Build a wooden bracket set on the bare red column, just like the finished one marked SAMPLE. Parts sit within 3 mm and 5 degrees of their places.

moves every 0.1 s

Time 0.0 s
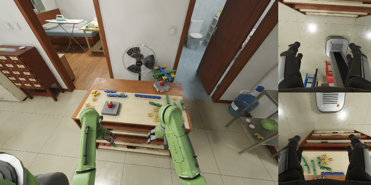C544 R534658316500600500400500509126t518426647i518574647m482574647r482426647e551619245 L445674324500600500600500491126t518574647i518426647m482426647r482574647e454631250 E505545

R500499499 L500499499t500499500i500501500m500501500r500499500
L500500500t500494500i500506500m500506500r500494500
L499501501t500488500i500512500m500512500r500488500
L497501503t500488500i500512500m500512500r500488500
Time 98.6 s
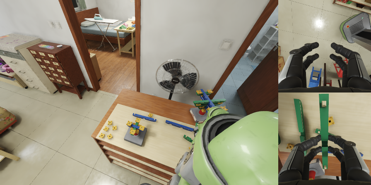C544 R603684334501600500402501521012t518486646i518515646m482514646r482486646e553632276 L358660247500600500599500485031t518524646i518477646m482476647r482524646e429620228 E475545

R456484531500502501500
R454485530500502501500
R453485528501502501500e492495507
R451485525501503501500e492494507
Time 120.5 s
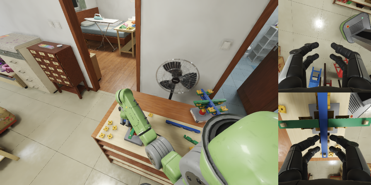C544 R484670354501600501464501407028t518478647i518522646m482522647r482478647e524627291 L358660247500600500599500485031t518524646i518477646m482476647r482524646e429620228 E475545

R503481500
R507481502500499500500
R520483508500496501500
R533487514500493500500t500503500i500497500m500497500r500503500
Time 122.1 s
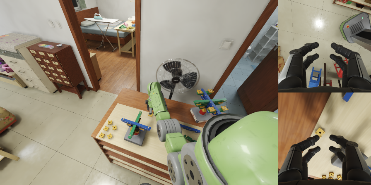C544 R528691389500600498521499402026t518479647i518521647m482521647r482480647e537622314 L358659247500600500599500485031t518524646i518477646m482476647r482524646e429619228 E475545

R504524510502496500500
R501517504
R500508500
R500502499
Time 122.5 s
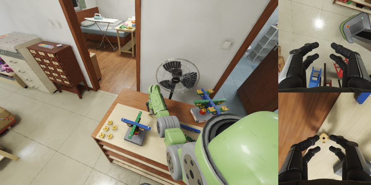C544 R530698393500600499524500403026t518479647i518521647m482521647r482480647e537622317 L358659247500600500599500485031t518524646i518477646m482476647r482524646e429619228 E475545

hold
hold
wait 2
R500500499
hold
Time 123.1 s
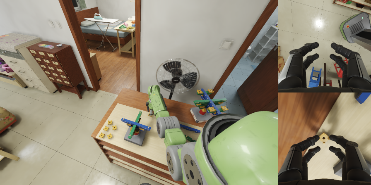C544 R529699393500600500524500403026t518479647i518521647m482521647r482480647e537623317 L358659247500600500599500485031t518524646i518477646m482476647r482524646e429619228 E475545

R499499499
hold
hold
R501499499
R501503499
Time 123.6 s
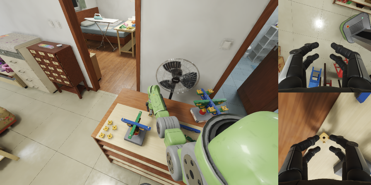C544 R529699393500600500524500403026t518479647i518521647m482521647r482480647e537623317 L358659247500600500599500485031t518524646i518477646m482476647r482524646e429619228 E475545

R501510500
R501516501
R501518501
R501517500500501501500
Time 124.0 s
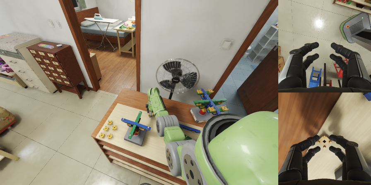C544 R529706393500600500524500403026t518479647i518521647m482521647r482480647e537623319 L358659247500600500599500485031t518524646i518477646m482476647r482524646e429619228 E475545

R500512499
R500506499501500500500
R500503498
hold
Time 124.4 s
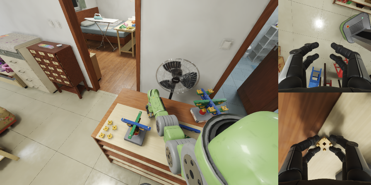C544 R529709393499600500524500403026t518479647i518521647m482521647r482480647e537624319 L358659247500600500599500485031t518524646i518477646m482476647r482524646e429619228 E475545

hold
Rt500505500i500495500m500495500r500505500
hold
Rt500505500i500494500m500494500r500505500
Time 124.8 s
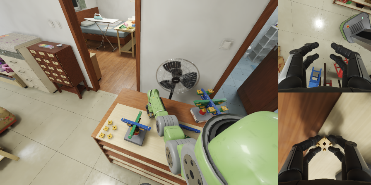C544 R529709393499600500524500403018t518483647i518517647m482517647r482483647e537624319 L358659247500600500599500485031t518524646i518477646m482476647r482524646e429619228 E475545

Rt500505500i500494500m500494500r500505500
Rt500505500i500494500m500494500r500505500
Rt500505500i500494500m500494500r500505500
Rt500502499i500497499m500496499r500503499
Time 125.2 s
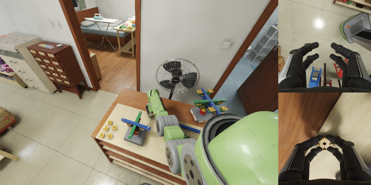C544 R529709393499600500524500403010t519487647i518513648m482513648r482486647e537624319 L358659247500600500599500485031t518524646i518477646m482476647r482524646e429619228 E475545

Rt500505497i500492496m500492496r500508496
Rt500507496i500489494m500489494r500511495
Ri500490495m500490495r500510496
hold
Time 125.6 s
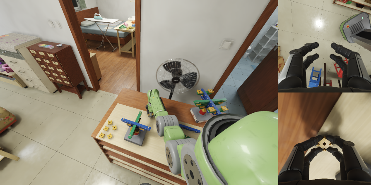C544 R529709393499600500524500403008t519488646i518512646m482511646r482487646e537624319 L358659247500600500599500485031t518524646i518477646m482476647r482524646e429619228 E475545

Ri500491497m500492497
hold
hold
R501492499
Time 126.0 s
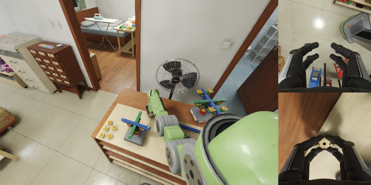C544 R529709393499600500524500403008t519488646i518512646m482512646r482487646e537624319 L358659247500600500599500485031t518524646i518477646m482476647r482524646e429619228 E475545

R501485499
R500481499
R498479499
R490474499500499500500
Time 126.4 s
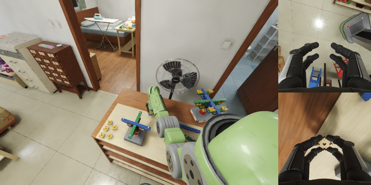C544 R529701393499600501524501403008t519488646i518512646m482512646r482487646e537623317 L358659247500600500599500485031t518524646i518477646m482476647r482524646e429619228 E475545

R483469498499498500500
R475463498499497500500
R471460498499497500500
R468459497500496500500
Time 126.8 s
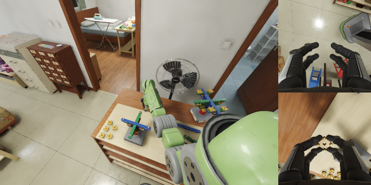C544 R517684393500600500528501404008t519488646i518512646m482512646r482487646e533619317 L358659247500600500599500485031t518524646i518477646m482476647r482524646e429619228 E475545

R467459494500496500500
R466461488499496500500
R466464483499497500500
R466469477499496500500
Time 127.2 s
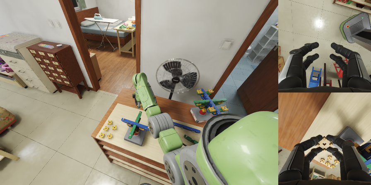C544 R504670389500600501532501405008t519488646i518512646m482512646r482487646e527614314 L358659247500600500599500485031t518524646i518477646m482476647r482524646e429619228 E475545

R466475471499496500500
R466481465499496500500
R467486461499496500500
R469490460499496500500
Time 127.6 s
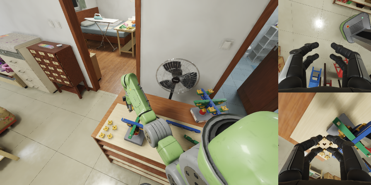C544 R488660373500600501539501408008t519488646i518512646m482512646r482487646e522613306 L358659247500600500599500485031t518524646i518477646m482476647r482524646e429619228 E475545

R471494460499497500500
R476498465499498500500
R481501471499498500500
R487504480
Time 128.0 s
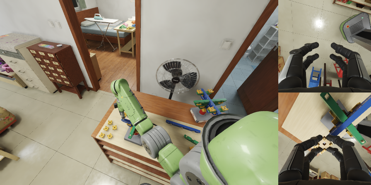C544 R477660359500600501542501409008t519488646i518512646m482512646r482487646e520615297 L358659247500600500599500485031t518524646i518477646m482476647r482524646e429619228 E475545

R493505487
R498503494
hold
R501500499
hold
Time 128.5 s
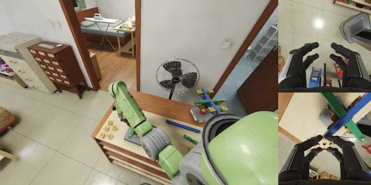C544 R476661357500600500542500409008t519488646i518512646m482512646r482487646e519616295 L358659247500600500599500485031t518524646i518477646m482476647r482524646e429619228 E475545

R501500499
R502502499
R502505499499499501500
R502509500
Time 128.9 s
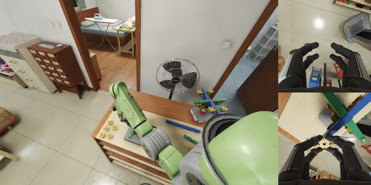C544 R476663357499600499543499410008t519488646i518512646m482512646r482487646e520617296 L358659247500600500599500485031t518524646i518477646m482476647r482524646e429619228 E475545

R502511500500500500500
R501509499t499505498i501490496m501492497r501509496
R501505499
hold
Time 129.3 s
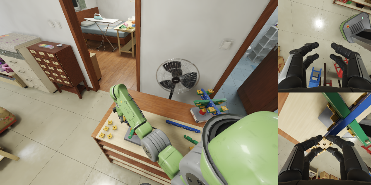C544 R476666357500600499542499409009t519487646i518512646m482512646r482488646e520619295 L358659247500600500599500485031t518524646i518477646m482476647r482524646e429619228 E475545

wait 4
R502500500
hold
hold
R502500499
Rt499506498i501491496m501492497r501509497
Rt499504499i501493498m501494498r501506498
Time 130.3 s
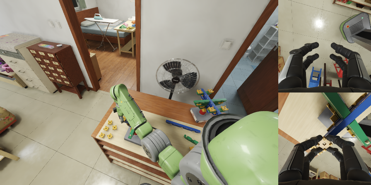C544 R476666357500600499542499409009t518487646i518512646m482512646r482487646e520619295 L358659247500600500599500485031t518524646i518477646m482476647r482524646e429619228 E475545

Rt500501499i500498499m500498499r500502499
Rt500499500i500501500m500501500r500499500
Ri500501500m500501500r500499500
Rt500498500i500502500m500502500r500498500
Rt500498500i500503500m500502500r500498500
Rt500494500i500507500m500507500r500495500
Rt500494500i500508500m500508500r500494500
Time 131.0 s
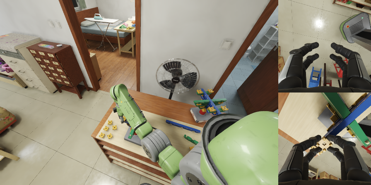C544 R476666357500600499542499409016t519483646i518515646m482515646r482484646e520619295 L358659247500600500599500485031t518524646i518477646m482476647r482524646e429619228 E475545

Rt500496500i500509500m500506500
Ri500507501r500498500
R501499500t500497500i500508501m500503500r500497500
R501493500i500507501r500497500
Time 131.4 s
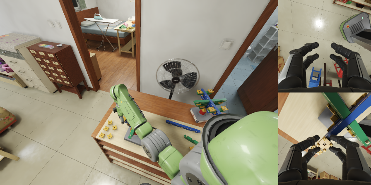C544 R476666357500600499542499409028t519479646i518523646m482521647r482479646e520619295 L358659247500600500599500485031t518524646i518477646m482476647r482524646e429619228 E475545

R501487499
R501482498i500499500
R499480497i500497500m500501500
R490484493501498500500i500496500
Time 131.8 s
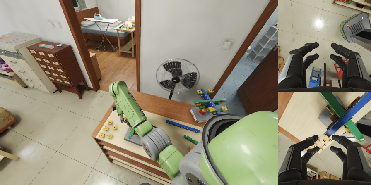C544 R476659357499600499542500409034t519476646i518526647m482523647r482476646e520615295 L358659247500600500599500485031t518524646i518477646m482476647r482524646e429619228 E475545

R479492489500495500500t500502500m500497500r500502500
R469503489500491500500t500501500m500498500e484494502
R463513491500487500500t500505499i500493498m500492498r500507498e481499504 Le500498500
R463524496500485501500t499500500i500499500m500499500r500501500
